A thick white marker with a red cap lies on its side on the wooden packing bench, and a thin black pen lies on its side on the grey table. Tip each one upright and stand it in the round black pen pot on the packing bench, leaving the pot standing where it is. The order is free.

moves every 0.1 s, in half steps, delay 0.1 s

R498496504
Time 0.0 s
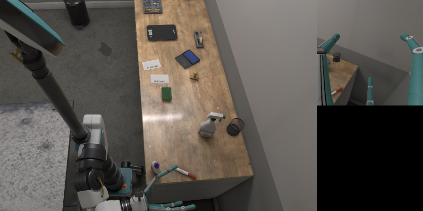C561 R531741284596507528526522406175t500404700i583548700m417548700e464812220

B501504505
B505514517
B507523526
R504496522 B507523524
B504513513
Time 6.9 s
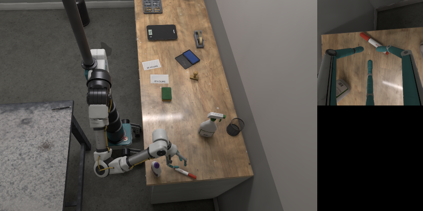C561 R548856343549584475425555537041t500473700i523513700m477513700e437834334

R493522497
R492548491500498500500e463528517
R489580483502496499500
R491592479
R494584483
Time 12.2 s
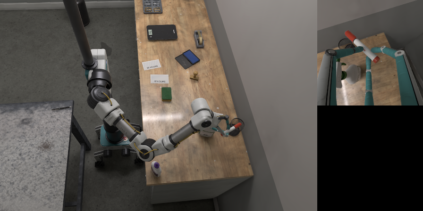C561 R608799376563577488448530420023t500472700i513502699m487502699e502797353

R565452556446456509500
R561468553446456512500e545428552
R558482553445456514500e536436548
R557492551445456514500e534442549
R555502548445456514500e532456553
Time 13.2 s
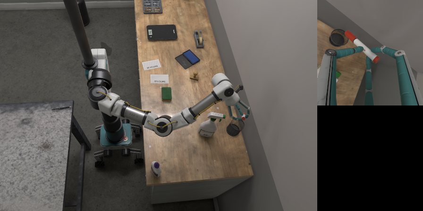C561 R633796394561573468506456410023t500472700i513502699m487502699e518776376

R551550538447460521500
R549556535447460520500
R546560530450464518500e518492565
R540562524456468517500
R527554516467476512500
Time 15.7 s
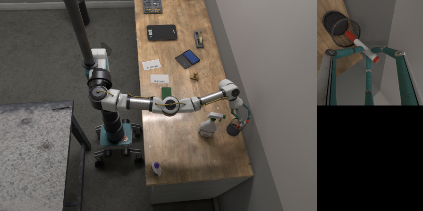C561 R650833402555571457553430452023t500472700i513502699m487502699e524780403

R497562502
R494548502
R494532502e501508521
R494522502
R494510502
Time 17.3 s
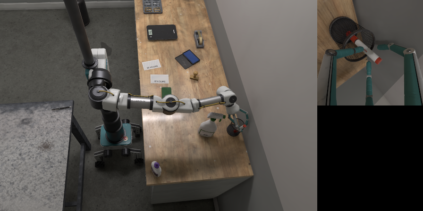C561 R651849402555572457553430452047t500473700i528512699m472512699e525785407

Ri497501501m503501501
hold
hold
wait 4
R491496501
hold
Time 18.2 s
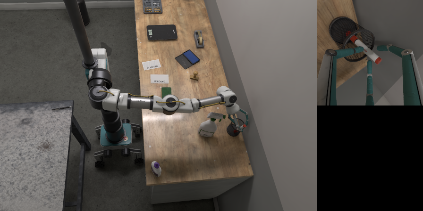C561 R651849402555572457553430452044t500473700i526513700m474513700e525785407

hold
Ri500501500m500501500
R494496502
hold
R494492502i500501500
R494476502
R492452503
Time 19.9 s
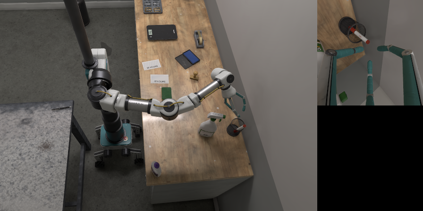C561 R635817414556571457553430452044t500473700i525515700m475514700e522771392

R465472527
hold
hold
hold
hold
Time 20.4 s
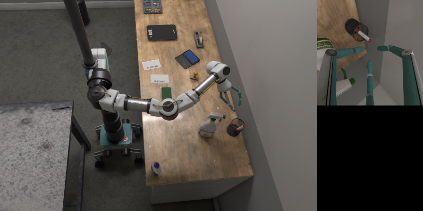C561 R628812419555572457554430452044t500473700i525515700m475514700e522768391

hold
hold
hold
R499498503
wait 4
B500502500
B500507500
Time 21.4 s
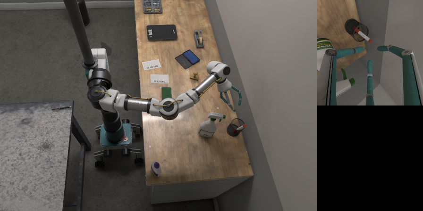C561 R629812419555572457554431452044t500473700i525515700m475514700e522768391

B500516500
B500525500
B500533500
B501540500
B501547500
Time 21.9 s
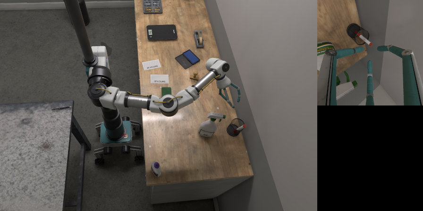C561 R628812428555572457554431452044t500473700i525515700m475514700e521768402

B500553500
B500558500
B501562499
B501566499
B500569500
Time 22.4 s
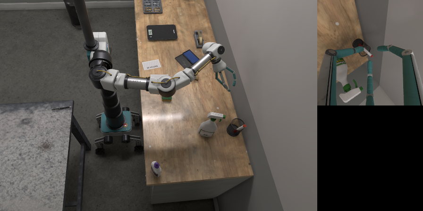C561 R626811458555572457554430452044t500473700i525515700m475514700e520768431

B500571500
B501572500
B501572500
B501570500
B500568500
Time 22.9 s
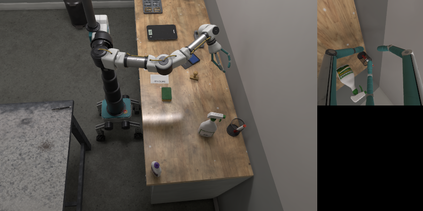C561 R624811496555572457554430452044t500473700i525515700m475514700e517768469

B500565500
B500562500
B501557500
B501551500
B501544500
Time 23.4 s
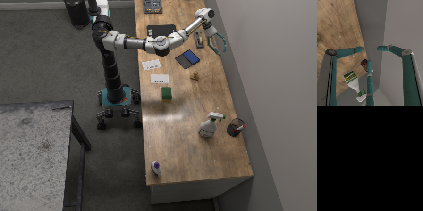C561 R621811530555572457554430452044t500473700i525515700m475514700e514768502

B500537500
B500530500
B500522500
B500514500
hold
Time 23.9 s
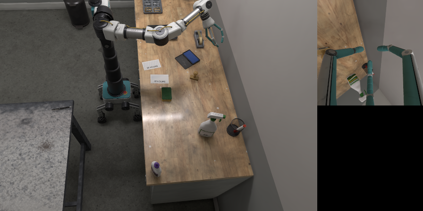C561 R620811549555572457554430452044t500473700i525515700m475514700e513768520

hold
R497498492
hold
hold
hold
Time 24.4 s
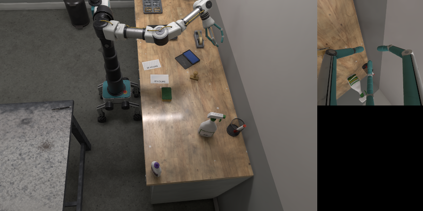C561 R620812549554572457554431452044t500473700i525515700m475514700e513768521

hold
hold
hold
hold
hold
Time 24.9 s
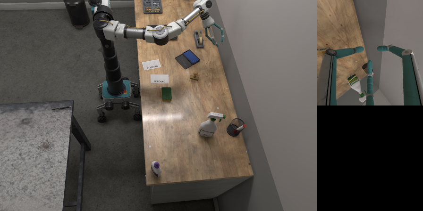C561 R620812550555572457554431452044t500473700i525515700m475514700e513768522

R488502510508496497500
R474510522517494496500
R443528544533492495500
R412542567547492495500
R386552577557496496500
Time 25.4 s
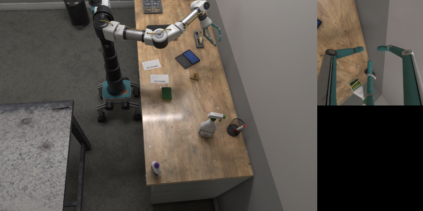C561 R616815555557575466554435447044t500473700i525515700m475514700e512770517

R369554581562500500500
R357552574562504503500
R350548567562508507500
R343544555561510510500
R339540546561510513500
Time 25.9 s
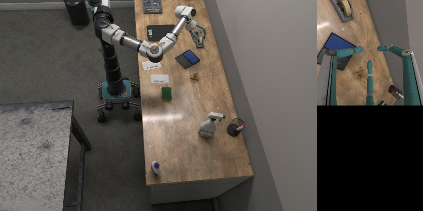C561 R590826571557582499553462424044t500473700i525515700m475514700e505783498

R334536535559510517500
R332534524556510520500
R330532513555510526500
R330530503552508528500
R331526493550506532500
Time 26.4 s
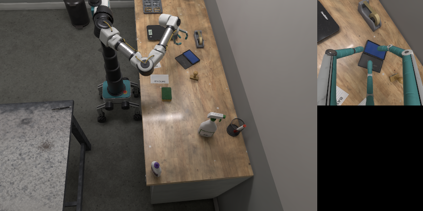C561 R553834578547583531548505413044t500473700i525515700m475514700e487795477

R333524485545502535500
R334522477541498538500
R334520470538496540500
R337518463533494543500
R338516458528490544500
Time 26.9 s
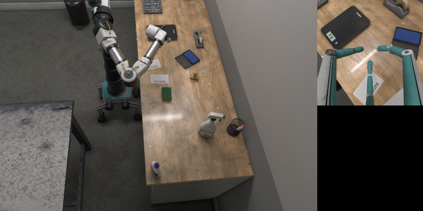C561 R522839575529580552543538418044t500473700i525515700m475514700e466796461

R344514451524488544500
R347516445518484543500
R349516441514482543500
R351516437510478541500
R352516434506474539500
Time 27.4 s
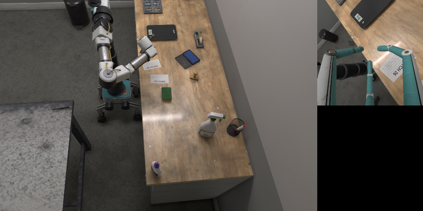C561 R489843565500577564536560428044t500473700i525515700m475514700e437783449

R354516430502472537500e406410499
R355516428499470534500
R357516424496466531500
R359518420494464528500
R360520417492460524500
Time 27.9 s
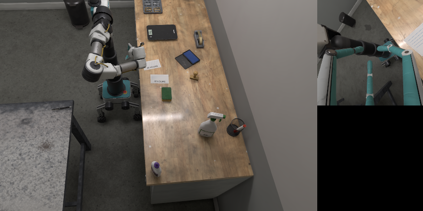C561 R455847548467572561534569436044t500473700i525515700m475514700e417762449

R362522416491458520500
R362522413490456518500
R365524411490454514500
R366526408490452511500
R368528407493450507500
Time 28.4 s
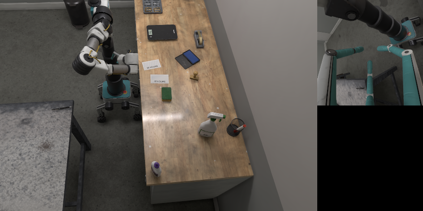C561 R426852529444570543544570444044t500473700i525515700m475514700e408751452

R369530406495448503500
R370532403497446499500
R370536403499444498500e470452524
R372538402502442496500e473456525
R374542403504442495500e478458524
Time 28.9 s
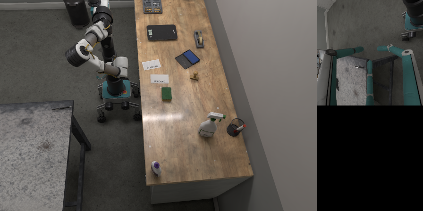C561 R402858510433571522560569460044t500473700i525515700m475514700e404742456

R376546402507440493500e485462522
R376550402509438492500e492468517
R377556403513436491500e499480510
R381562406513436491500e506496501
R393566417513444491500e528514489
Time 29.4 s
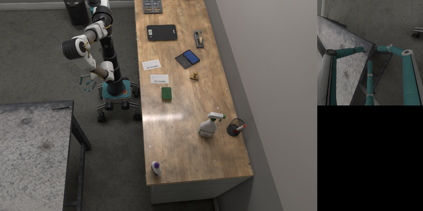C561 R376869488433574498574567493044t500473700i525515700m475514700e400735460

R407564431512452492500e560532475
R429556453508466495500e570542468
R451544472505478497500
R472528487
R486514497
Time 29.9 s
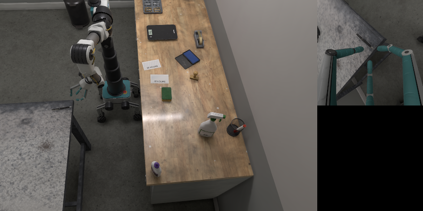C561 R361881475438577485575563518044t500473700i525515700m475514700e409740457

hold
hold
hold
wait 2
R502498506
R503500505
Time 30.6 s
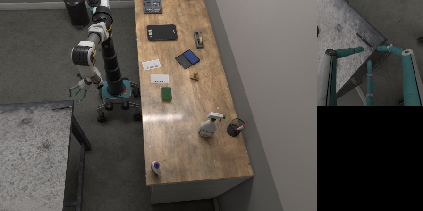C561 R360882475439577485575563519044t500473700i525515700m475514700e410742455

hold
hold
hold
R485516495t500503500i497498500m504499500
R466536489t500505500i495497500m505498500
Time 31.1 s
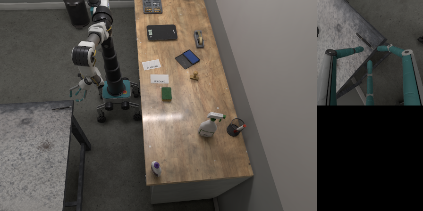C561 R360883475439577485575563519044t500473700i525515700m475514700e411742455

R443564478498504501500t500505500m505497500
R427582469499506503500t500504500i495497500m505497500
R420592466t500505499i494497498m506496498e543618467
R424590468500504500500t500516495i480489493m520489493e547622474
R444574480500502500500t500500501i499500500m501500500e540600481
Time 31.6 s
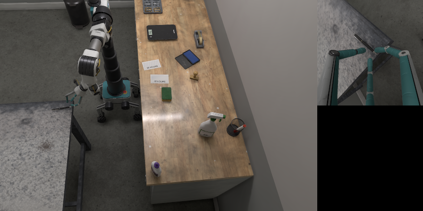C561 R348897469438577486575564516025t500481699i517510699m484509699e415757450

R462554489t500495501e527578490
R479536497m490506504e517550493
R488524500e508536497
Re506520498
R499506503
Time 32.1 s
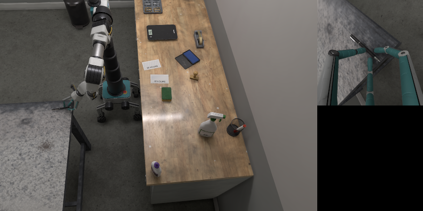C561 R341907467437577487575564516026t500480699i516509699m484508699e420773448

Ri501502501
Rm499503500
R498504501m499504501
Ri502504502m498504501
R499494503m498505502
R499480503
R486474500i503505501m498505501
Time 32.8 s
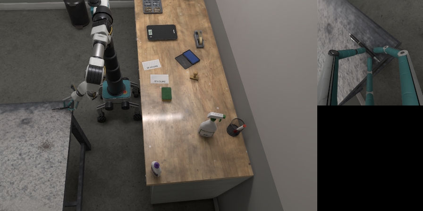C561 R341907467437577487575564516025t500480699i516508699m483508699e420773448

R462476494
R452488493i500499499m500499499
R463504495m501498499
R480516499i499498500m501498500
R492522503i499499500
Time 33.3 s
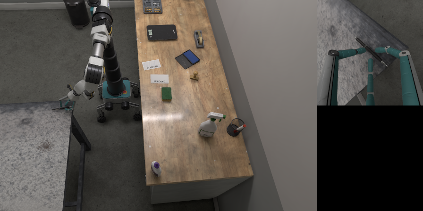C561 R336904465438577487575564516030t500480699i518511700m482512699e420772448

R498518504m500499500
hold
hold
Rm500503501
Ri501504501m500504501
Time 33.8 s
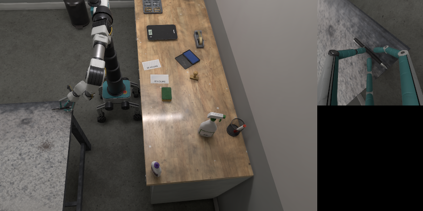C561 R335907466437577487575564516026t500480699i517507699m482507699e421776448

hold
R497502502i501505502m500505502
R498488501
R502474503i502506502m500506502
R524474508
R545480514i501500500m500501500
R545496514i499498499m500498499
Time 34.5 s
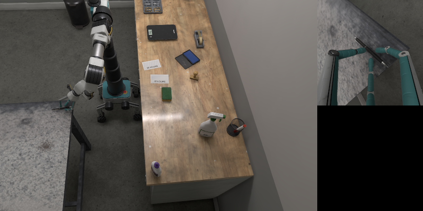C561 R337904466438577487575564516030t500480699i518513700m483513701e420772448

R528510510i499497499m500497499
R510520505
R502522503
R501516504
R501508504
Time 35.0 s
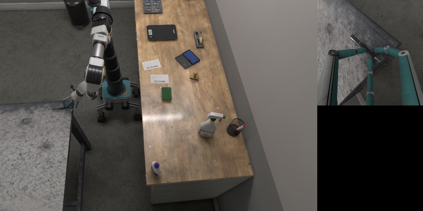C561 R341907467437577487575564516027t500480699i517509699m483509699e421772448

hold
Ri501503501m500503501
Ri501504501m500504500
Rm500505501
R498494501i501505502
R498480501m500506502
R486472500i502505501m500506501
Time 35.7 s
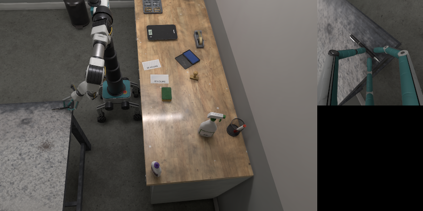C561 R341906467437577487575564516028t500480699i517510700m483510700e421772448

R461476495
R452488493i500499499m500498499
R462504494
R480516499i499498500m500497500
R491522501
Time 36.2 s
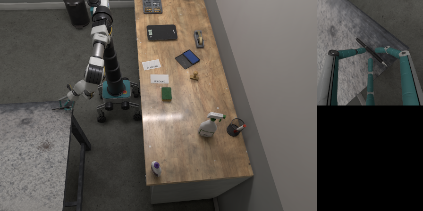C561 R335904465438577487575564516029t500480699i518511699m483511699e420772448

R497518502m500499500
hold
R499506503
Rm500503501
Ri502504501
Rm500504501
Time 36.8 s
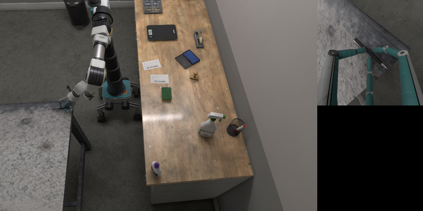C561 R335907465437577487575564516025t500480699i516507699m483507699e421776448

R499502503i502505501m499505501
R499488503
R504476502i502506501m499506501
R525474510i502505501
R545482514i501500500m500501500
R545498514i500498500m500498500
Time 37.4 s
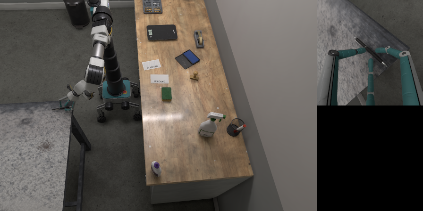C561 R337904466437577487575564516031t500480699i518513700m482513700e421773448

R530512509i499497500m500497500
R513518506
R503522505
R501516504
hold
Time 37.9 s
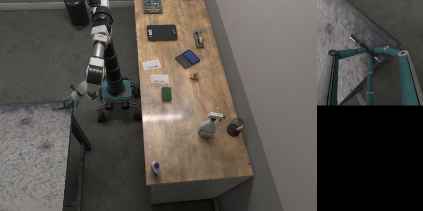C561 R341907467437577487575564516026t500480699i516508699m482507699e421773448

Ri501503501
Rm500504501
Ri501505501m501505501
Ri502505501m501506501
Ri479491493m522492493
Ri478491492
Ri481491493m518492493
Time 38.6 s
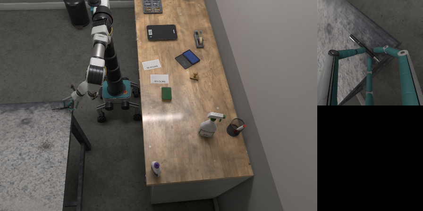C561 R342908467437577487575564516015t500480699i509504697m491505697e422774448

R499498503i487498496m513498495
Ri488501497
Rm513500496
hold
hold
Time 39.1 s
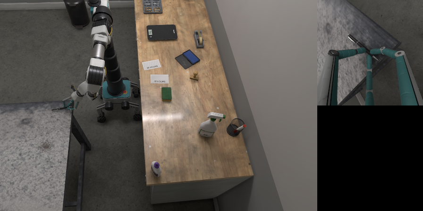C561 R341908467437577487575564516013t500480699i509502697m492502696e422774448

hold
hold
R501484504502502499500
R504464507
R523424521502506503500
R546392537502512506500
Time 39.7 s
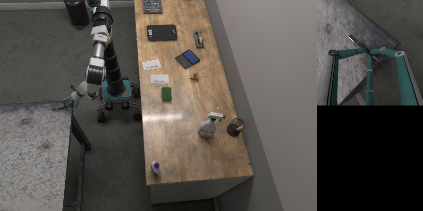C561 R342906467438577488576564516013t500480699i509502697m492503697e421772448

R573376560500518507500
R594380577500520507500e487368535
R610394588501522509500e490388535
R619404594501524509500e489412534
R626414597501526509500
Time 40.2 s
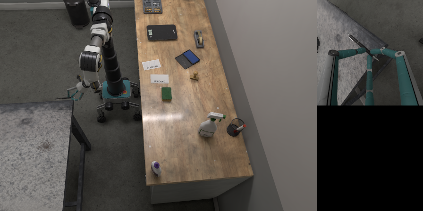C561 R358883480433574495574567506013t500480699i509502697m492503697e418744454

R629422599503526508500
R631428598504526507500
R631434598504526507500
R634438599506528506500e487504499
R636440598507528503500
